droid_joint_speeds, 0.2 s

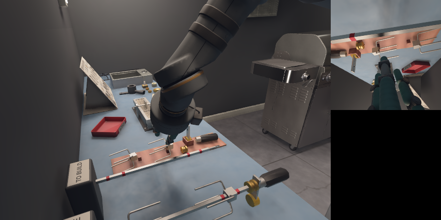R joints 15 -3 61 83 -72 59 -107, 605 -319 133, -11 -63 -77, 83 37 -42, 34. Torso joints 922. Base. Camera 771 155 448, -31 -85 -42, -93 36 -5

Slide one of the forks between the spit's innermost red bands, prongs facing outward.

[-0.01, -0.02, 0.24, -0.15, -0.27, 0.09, 0.06, 0.74, 0.000, 0.000, 0.000, 0.00]
